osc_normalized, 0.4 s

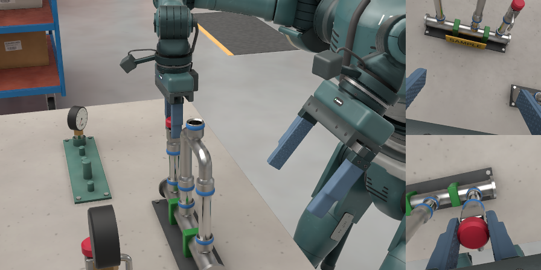R 461 -142 196, 2 1 -100, -23 -97 -1, 31. L 530 300 316, 57 -15 -80, -26 -97 0, 110. Base. Camera 954 764 669, -48 -77 -43, -85 52 1

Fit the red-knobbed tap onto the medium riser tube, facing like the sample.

[-0.001, -0.001, -0.086, 0.000, 0.000, 0.000, 1.00, 0.000, 0.000, 0.000, 0.000, 0.000, 0.000, -1.00, 0.000, 0.000, 0.000]
